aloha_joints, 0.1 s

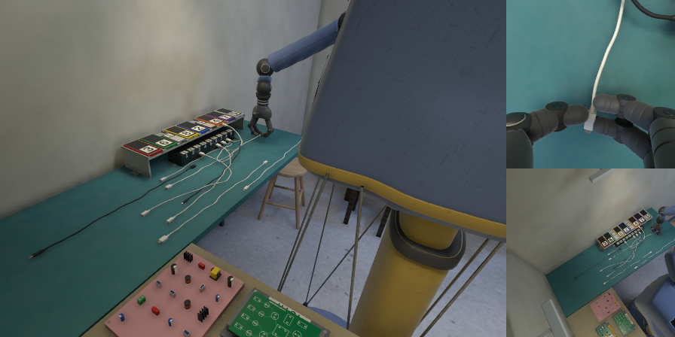R joints 81 70 -112 97 -60 -7 124, 626 -593 30, 0 0 -100, 99 -12 0, 4, tips 0 -14 157, 15 12 160, -15 14 160. Torso joints 849. Base. Camera -7 686 629, 40 -77 -49, -87 -49 5
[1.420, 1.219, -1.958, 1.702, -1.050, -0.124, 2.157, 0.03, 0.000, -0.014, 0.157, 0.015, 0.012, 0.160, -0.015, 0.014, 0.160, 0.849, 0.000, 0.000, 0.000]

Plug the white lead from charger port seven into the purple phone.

[1.466, 1.206, -1.966, 1.714, -1.105, -0.105, 1.968, 0.00, 0.000, -0.006, 0.154, 0.015, 0.005, 0.156, -0.015, 0.006, 0.156, 0.853, 0.000, 0.000, 0.000]
